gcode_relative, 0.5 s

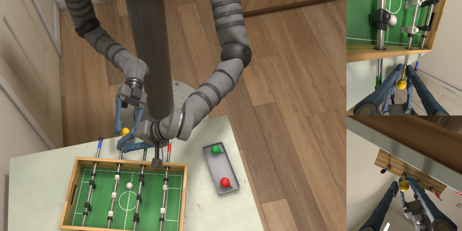R 542 -32 62, 100 -6 0, 5 80 -60, 36. L 595 -31 66, -5 -74 -67, -4 -67 74, 9. Camera 1111 200 1143, -50 -6 -86, -3 100 -5

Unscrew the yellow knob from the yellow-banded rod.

T1 G91 G1 X-0.2 Y0.2 Z0.0 A64.1 B-3.5 C-1.8 S35.5
T2 G91 G1 X0.0 Y0.0 Z0.0 A0.0 B0.0 C0.0 S0.0
